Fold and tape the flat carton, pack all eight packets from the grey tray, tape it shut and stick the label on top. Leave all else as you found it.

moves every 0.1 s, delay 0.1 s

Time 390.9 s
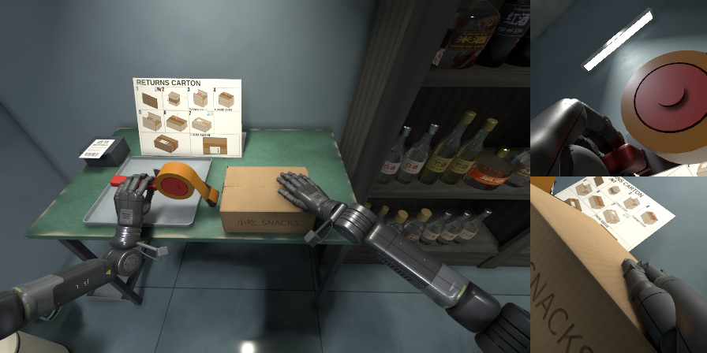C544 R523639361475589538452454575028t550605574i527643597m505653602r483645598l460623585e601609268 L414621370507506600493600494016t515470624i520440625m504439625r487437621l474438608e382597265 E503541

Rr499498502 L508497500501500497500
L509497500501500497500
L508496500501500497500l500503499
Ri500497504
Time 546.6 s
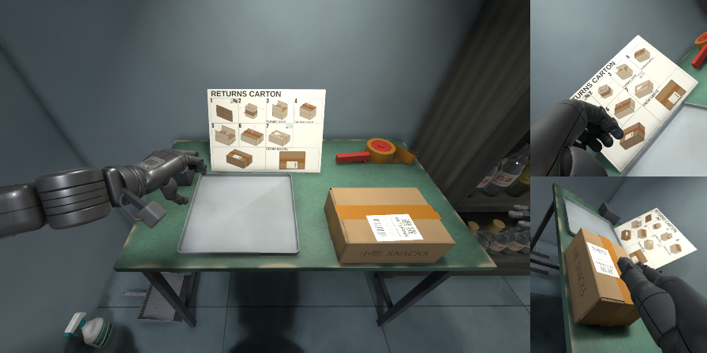C544 R644606305476596515418472550030t555604575i527644597m504654602r482645598l460623585e637553226 L459591339518591537461542418059t515490624i521416625m503416625r488416622l473413609e369551267 E503541

hold
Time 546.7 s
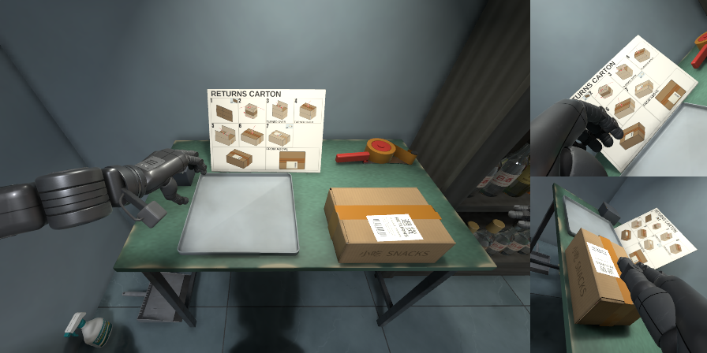C544 R644606305476596515418472550030t555604575i527644597m504654602r482645598l460623585e637553226 L459591339518591537461542418059t515490624i521416625m503416625r488416622l473413609e369551267 E503541

hold
hold
hold
hold
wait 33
done
